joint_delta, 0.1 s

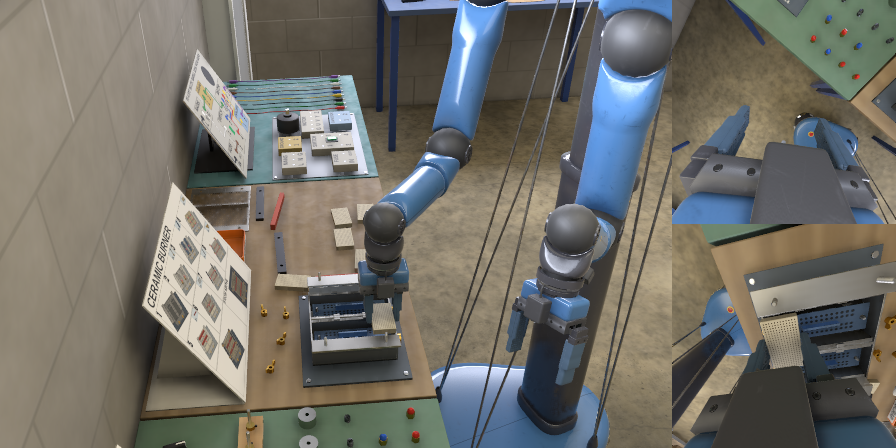R joints -38 20 76 0 -96 -34, 461 79 916, 0 0 -100, 95 -31 0, 45. L joints 37 -7 134 0 -110 -27, 349 416 1050, 23 18 -96, 18 -97 -14, 94. Torso joints 804. Base. Camera 932 1017 1841, -31 -77 -56, -92 38 -2

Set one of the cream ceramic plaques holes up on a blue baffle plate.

R500500491500510500491 B500500500
